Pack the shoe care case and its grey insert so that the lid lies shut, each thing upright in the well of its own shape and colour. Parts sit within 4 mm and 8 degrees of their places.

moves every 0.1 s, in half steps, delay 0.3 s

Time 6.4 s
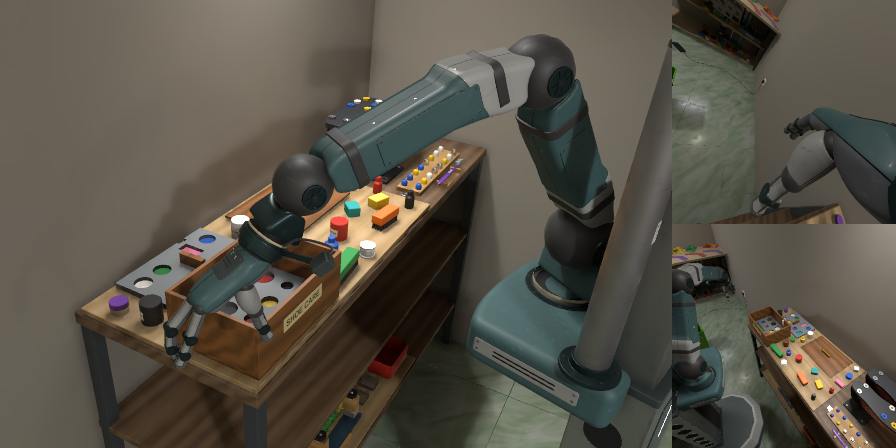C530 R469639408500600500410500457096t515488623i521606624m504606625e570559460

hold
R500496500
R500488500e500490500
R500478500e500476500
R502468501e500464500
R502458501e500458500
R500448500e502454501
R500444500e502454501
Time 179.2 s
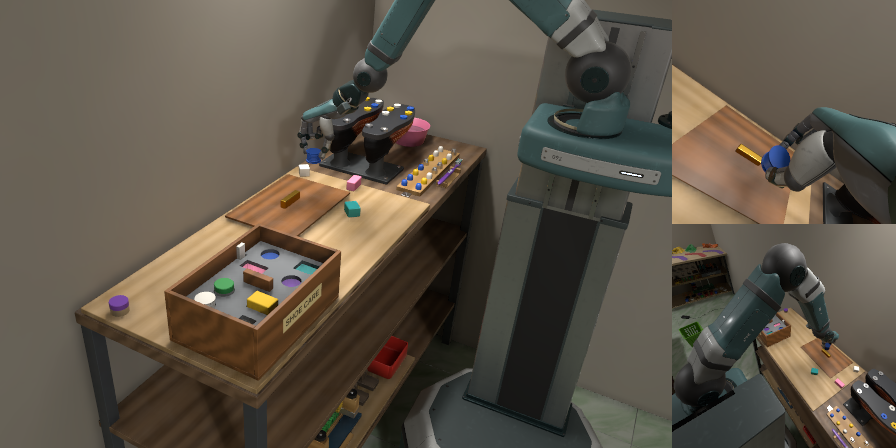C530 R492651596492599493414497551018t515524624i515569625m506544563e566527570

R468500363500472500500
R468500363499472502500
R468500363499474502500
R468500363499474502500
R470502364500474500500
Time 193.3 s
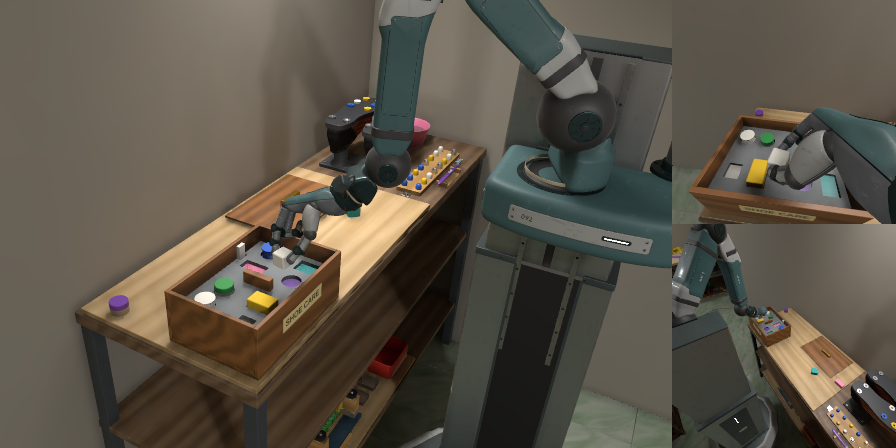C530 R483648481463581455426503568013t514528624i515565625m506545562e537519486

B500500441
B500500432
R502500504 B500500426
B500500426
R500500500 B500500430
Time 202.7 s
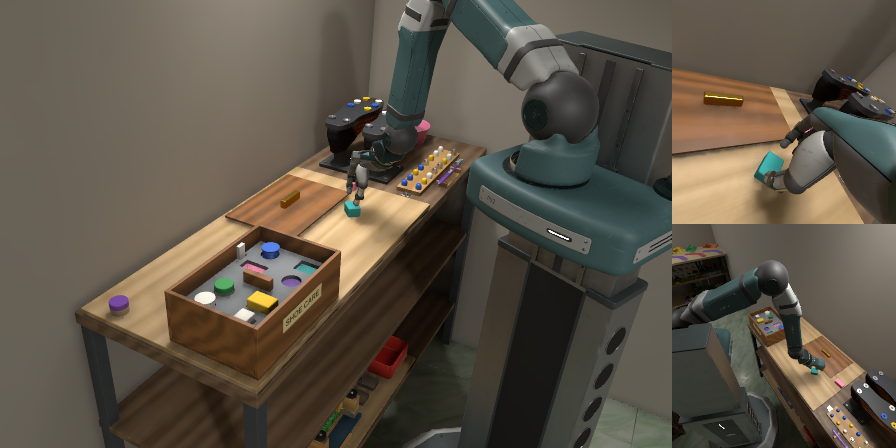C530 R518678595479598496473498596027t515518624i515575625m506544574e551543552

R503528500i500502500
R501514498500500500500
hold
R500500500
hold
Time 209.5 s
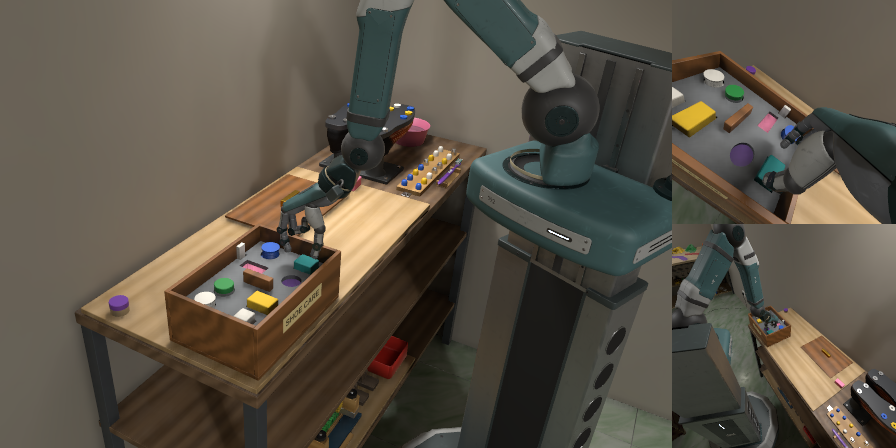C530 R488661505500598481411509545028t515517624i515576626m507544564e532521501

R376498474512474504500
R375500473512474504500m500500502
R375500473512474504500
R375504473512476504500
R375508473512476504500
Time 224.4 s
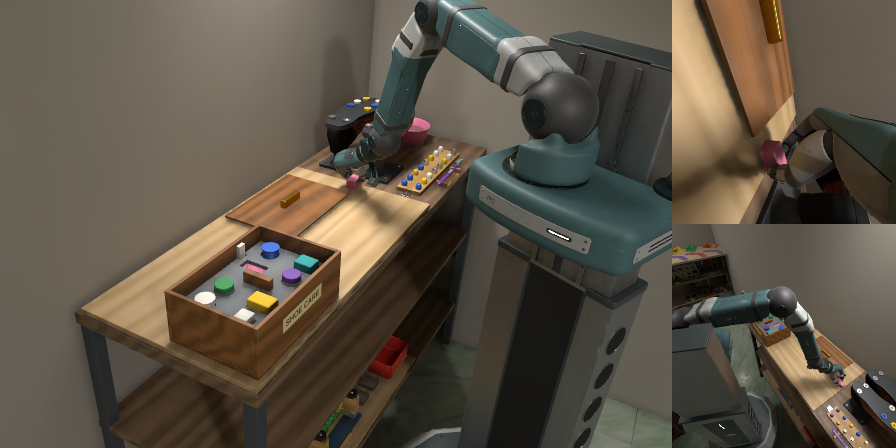C530 R518683631523580555409498541009t515529624i515563625m506543571e552560560

R414446458500484500500m500500497
R403464452500480500500
R398478453500480500500
R401488453502482501500i503485495m500500497
R411494455502484501500
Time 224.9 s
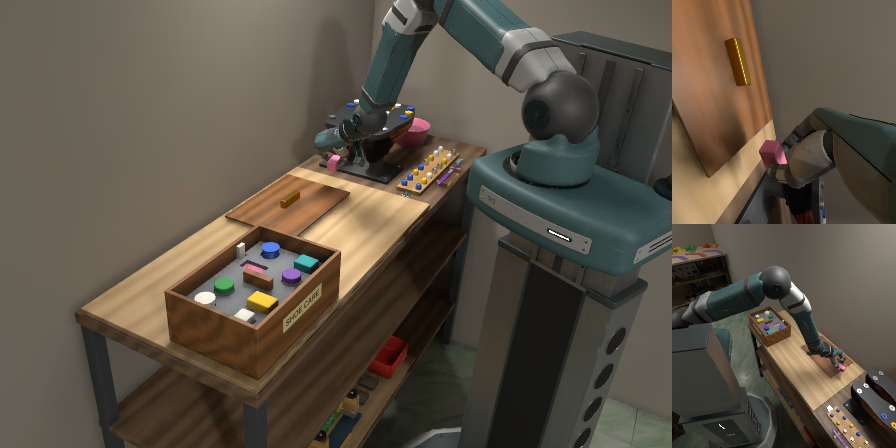C530 R503667624517580558405498530009t515529624i515562625m506544567e548548552

R431498465500486500500
R452500477500492500500m500501499
R477500488
hold
R498500496500500500500
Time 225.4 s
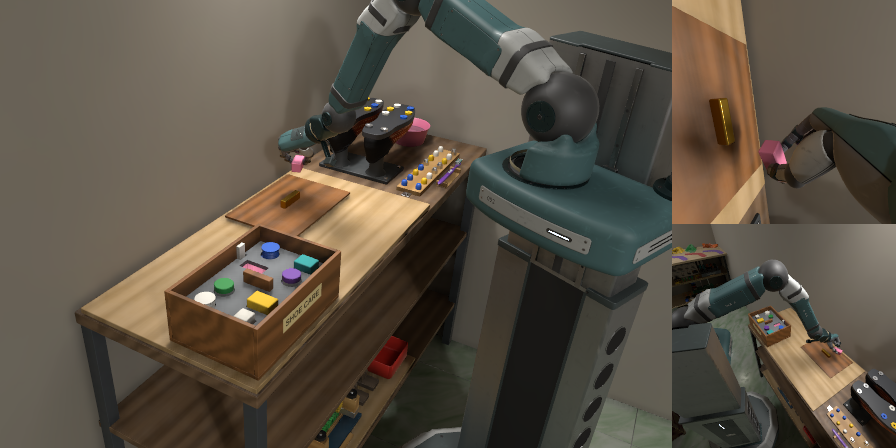C530 R482665614508579561401498517009t515529624i516562625m506544564e538547545

hold
hold
hold
B500500504
R500498500 B500500515
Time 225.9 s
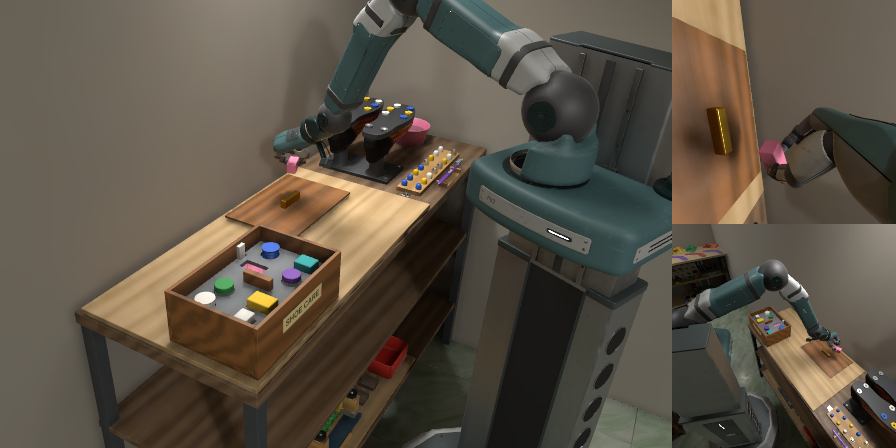C530 R479665612507579561401497515010t515529624i516562625m506545563e537548544

B500500532
R498498499 B500500548
R498500499 B500500561
R498500499 B500500569
B500500573
B500500571
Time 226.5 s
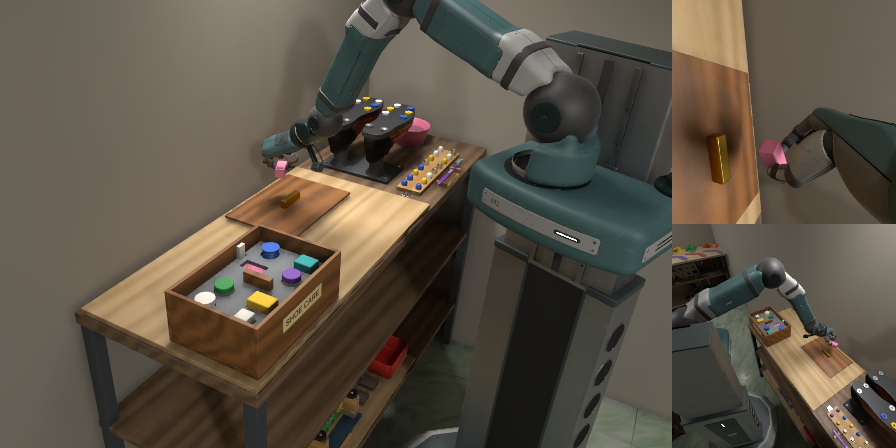C530 R470665602502579561400497507010t515529624i516562625m506545563e533548539

B500500565
B500500556
B500500542
B500500526
R502500501t502515496 B499500510
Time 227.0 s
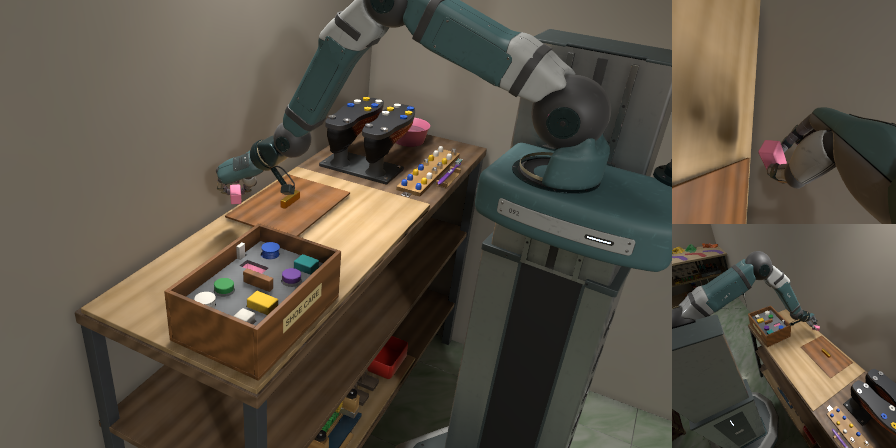C530 R447665566487579559402497482010t515529624i516562625m506545563e525548520

B494500501
R502500501 B484500498
B474500499
B464500500
B455500500
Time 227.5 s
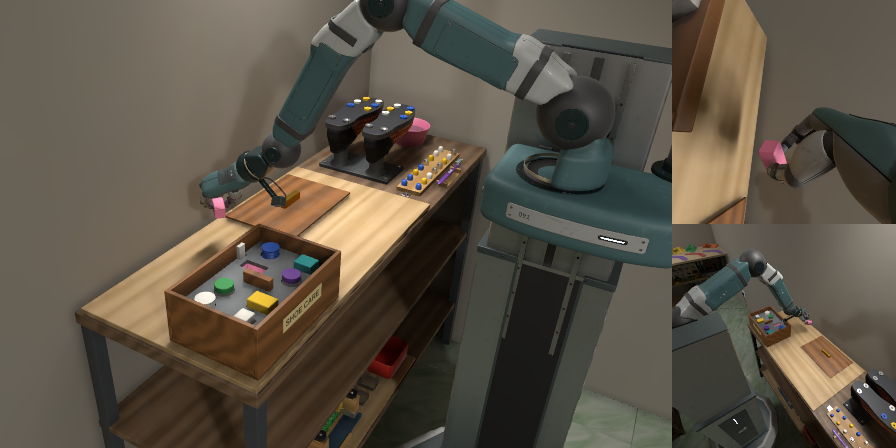C530 R443665553482579558404497474010t516529624i516562625m506545563e524548514

B447500500
B441500500
B436500500
B431500500
B429500500
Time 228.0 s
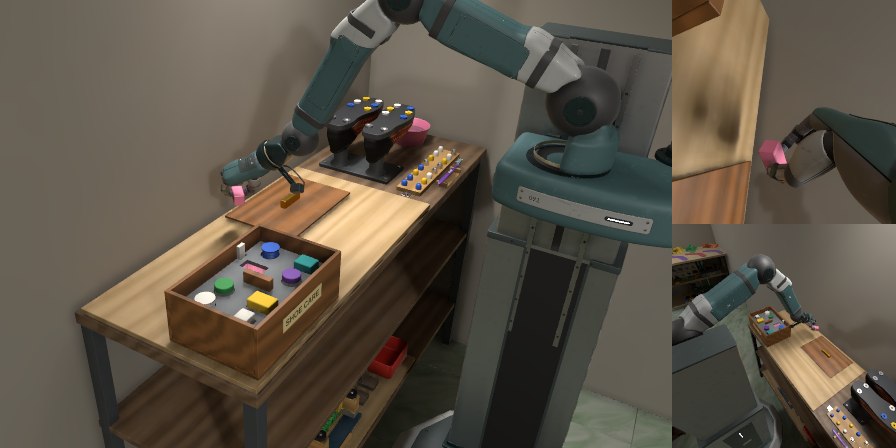C530 R452665570482579558404497474010t516529624i516562625m506545563e533548532

B429500500
B430500499
B431500499
B435500500
B440500500
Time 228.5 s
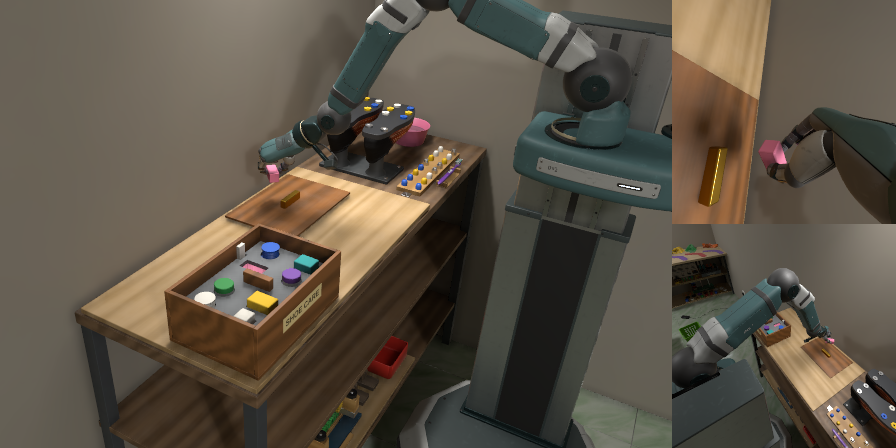C530 R469665602482579558404497474010t516529624i516562625m506545563e550548563

B447500500
B455500500
B463500500
B472500500
B483500500
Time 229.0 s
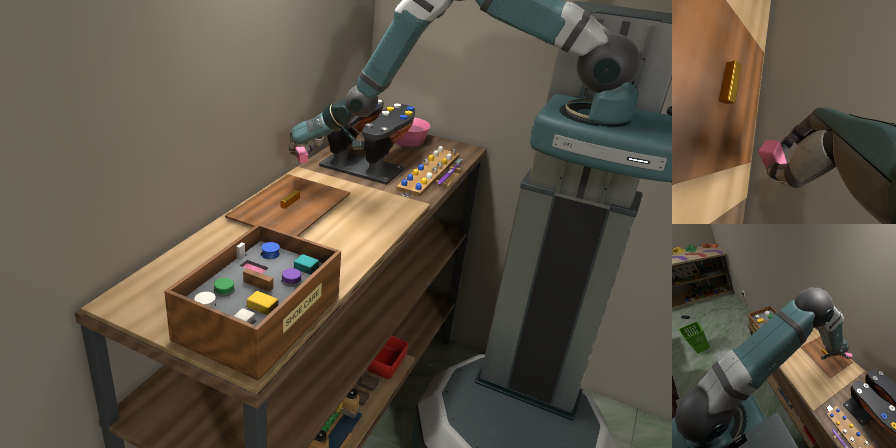C530 R485665631482579558403497474010t516529624i516562625m506545563e566548592

B493500500
hold
hold
hold
hold
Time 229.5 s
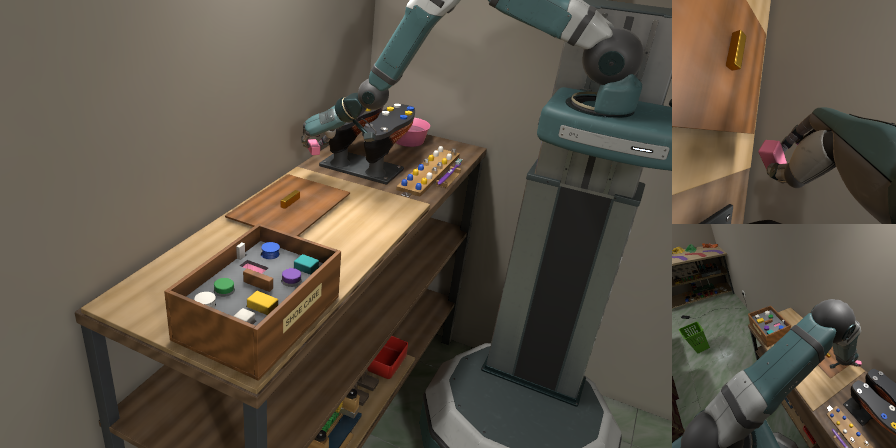C530 R491665642482579558403497474010t516529624i516562625m506545563e572548603

R499478494500498500500
R497456480t503515496i501486495
R493440450500492500500
R489440419500486500500
R482454391502480501500
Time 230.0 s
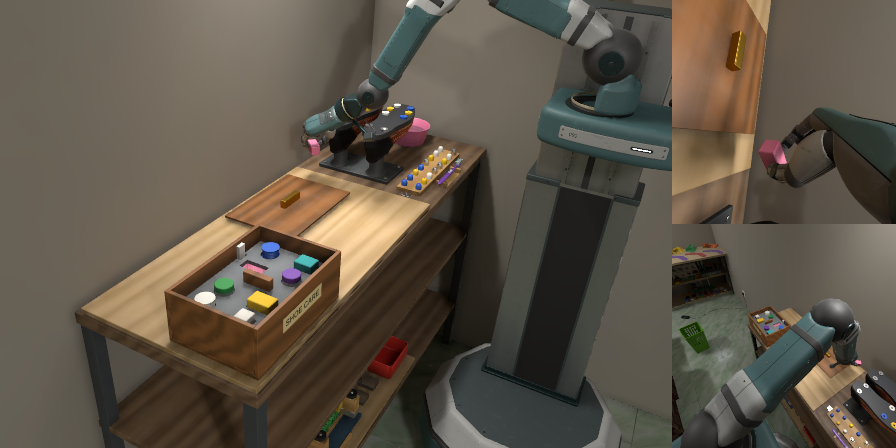C530 R491664641482579558404497474010t516529624i516562625m506545563e572547602

R480474377502478501500
R480490370500476500500
R479496369500476500500
R478500366500476500500t500515496
R478500366499476502500
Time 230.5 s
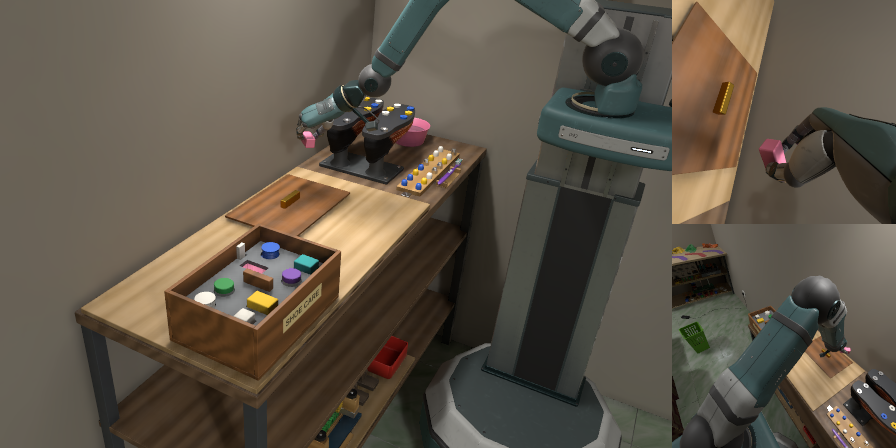C530 R487651619474579556408497461010t518529624i515562625m507545563e574536591

R478500366499476502500
R478500366499476502500
R478500366500476500500
R480500367500476500500
R480500367499478502500
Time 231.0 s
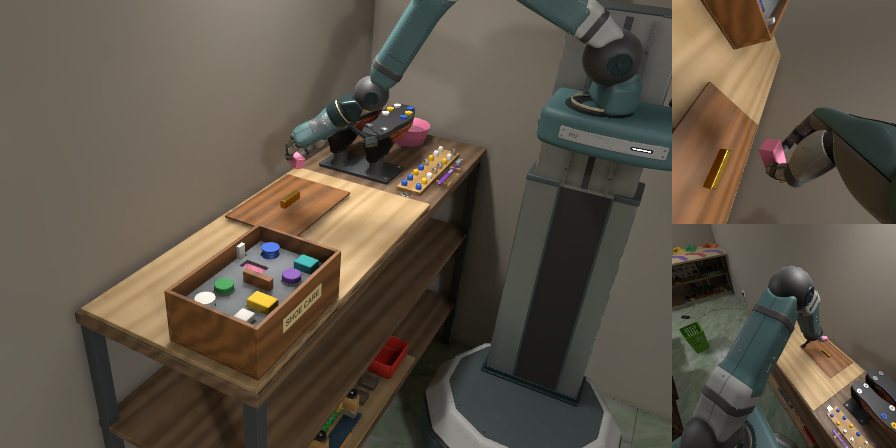C530 R482651586462578549418497442010t517529624i515562625m507545563e572535576

R481500366499478502500
R480500364499478502500t499515495
R480500367500478500500
R480502367499480502500
R480508367499480502500
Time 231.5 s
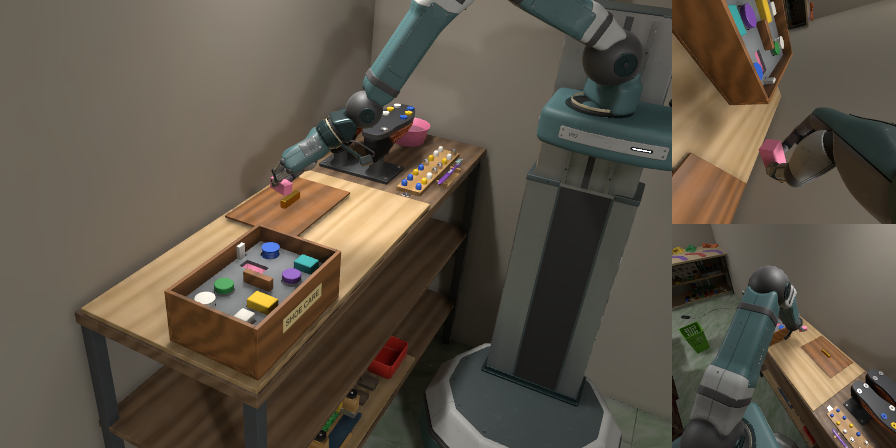C530 R476651552452578541432496427010t517529624i515562625m507545563e571538561

R482520374499482502500
R484530385500484503500
R487544410500486503500
R493552437500490500500
R496548465
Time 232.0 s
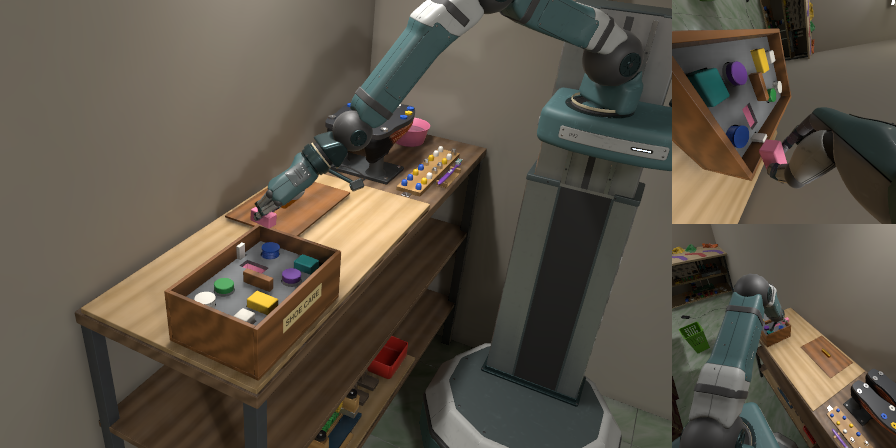C530 R470653518445578531446496416009t516529624i515563625m507545563e570547547

R499536484
R501518496
hold
R501500498
hold
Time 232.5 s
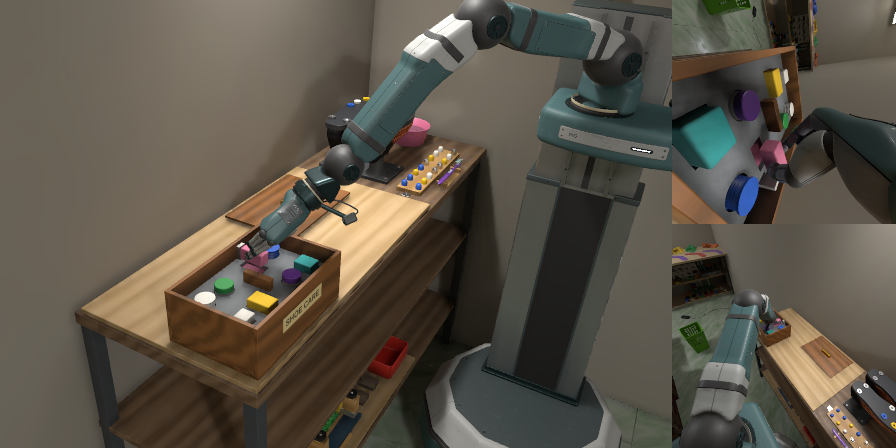C530 R468664504443577528452496412009t516529624i515563625m507545563e567561540

hold
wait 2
R502502501502498501500
R502504501
R500506500
R500504500
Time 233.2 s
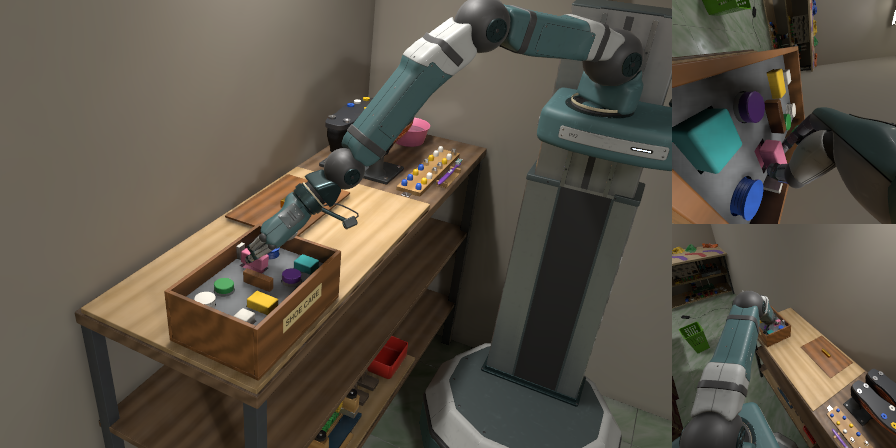C530 R468665503443577527452496412009t516529624i515563625m507545563e567561540

R501504498
R503506500
R500508500
R499512502
R500512500
